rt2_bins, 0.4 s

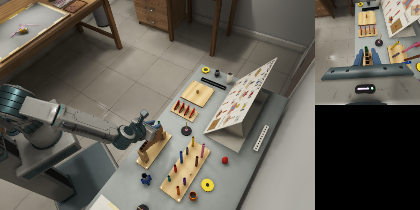R 520 -345 961, 70 25 -67, 34 -94 0, 24. Base. Camera 336 -794 1785, 25 52 -81, 82 -56 -11

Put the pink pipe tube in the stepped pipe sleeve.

0 150 73 126 127 130 100 199 128 128 128
